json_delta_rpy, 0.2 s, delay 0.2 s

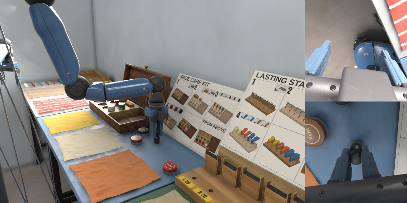R 245 -598 48, 0 1 -100, 70 -71 0, 23. L 519 339 167, 0 0 -100, 0 -100 0, 94. Base. Camera -808 -805 548, 93 20 -31, 21 -98 0

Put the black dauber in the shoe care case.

{"right": {"position": {"x": 17.8, "y": 16.6, "z": 24.7}, "grip": 0.00}}
